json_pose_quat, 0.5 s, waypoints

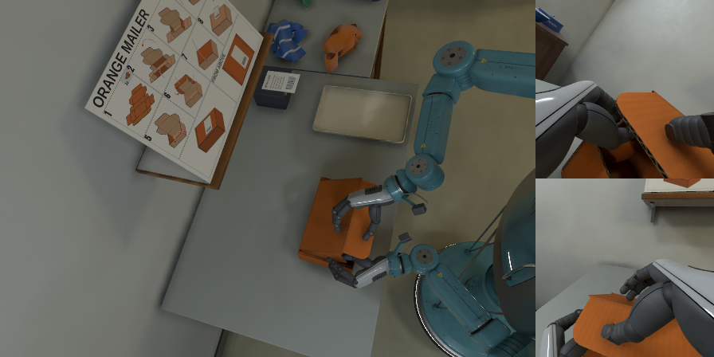R 487 50 943, 17 66 -73, 98 -6 18, 55, tips 17 11 125, 21 82 126, 4 80 125. L 523 115 873, 97 -24 -10, -25 -96 -9, 0, tips 14 -40 124, 21 -52 125, 5 -51 124. Base. Camera 437 335 1906, 28 -35 -89, -94 -28 -18
{"right": {"position": [0.487, 0.050, 0.943], "rotation": [0.184, -0.653, -0.662, -0.318], "gripper": 0.055, "thumb": [0.017, 0.011, 0.125], "index": [0.021, 0.082, 0.126], "middle": [0.004, 0.080, 0.125]}, "left": {"position": [0.523, 0.115, 0.873], "rotation": [0.050, 0.732, -0.124, 0.669], "gripper": 0.000, "thumb": [0.014, -0.040, 0.124], "index": [0.021, -0.052, 0.125], "middle": [0.005, -0.051, 0.124]}, "base": [0.000, 0.000, 0.000]}

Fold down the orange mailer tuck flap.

{"right": {"position": [0.507, 0.051, 0.934], "rotation": [0.089, -0.613, -0.678, -0.394], "gripper": 0.042, "thumb": [0.015, 0.018, 0.125], "index": [0.021, 0.072, 0.126], "middle": [0.004, 0.078, 0.125]}, "left": {"position": [0.525, 0.116, 0.883], "rotation": [0.035, 0.704, -0.210, 0.678], "thumb": [0.021, -0.077, 0.103], "index": [0.019, -0.026, 0.111], "middle": [0.005, -0.042, 0.120]}, "base": [0.000, 0.000, -0.001]}
